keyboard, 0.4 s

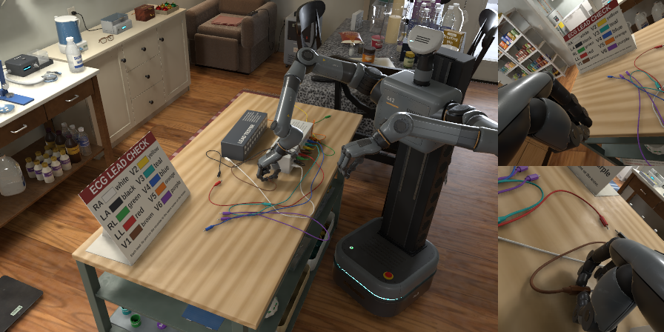R 75 1120 1510, 4 100 -8, -100 3 -6, 0, tips 15 35 107, 25 54 108, 6 45 63, -14 43 56. L 312 835 1177, -19 98 -2, 98 20 10, 0, tips 15 -41 122, 24 -51 125, 6 -51 125, -13 -51 121. Base. Camera 1129, 0 57 82, 100 0 0

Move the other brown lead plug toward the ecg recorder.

R> f10 thumb 1 0 0
